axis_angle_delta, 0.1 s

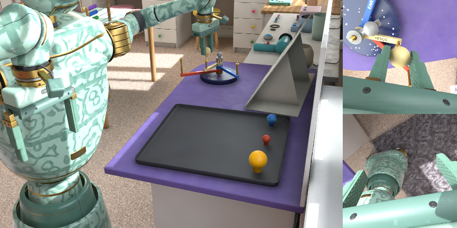R 451 -238 295, 0 0 -100, 0 -100 0, 110. L 214 695 152, 2 4 -100, -18 -98 -4, 30. Base. Camera 1030 -596 671, -55 69 -47, 80 60 -5

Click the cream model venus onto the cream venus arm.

right position: 0.0 0.0 0.0; rotation: 0.55 -0.81 -0.22 0.1
left position: -0.2 0.0 -0.1; rotation: -0.98 0.02 0.20 0.1; gripper: 2.1
base: 0.0 0.0 0.0
